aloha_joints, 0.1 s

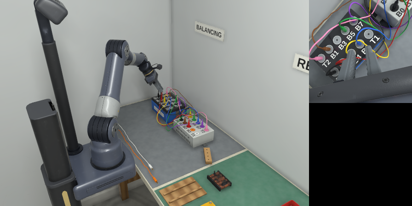R joints -45 46 66 -33 65 93, 539 315 207, 42 -29 -86, -57 -82 0, 20. Torso joints 550. Base. Camera -210 -995 966, 41 77 -49, 87 -49 -4
[-0.777, 0.806, 1.160, -0.584, 1.142, 1.622, 0.18, 0.550, 0.000, 0.000, 0.000]

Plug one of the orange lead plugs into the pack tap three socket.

[-0.780, 0.753, 1.177, -0.431, 1.205, 1.630, 0.18, 0.550, 0.000, 0.000, 0.000]
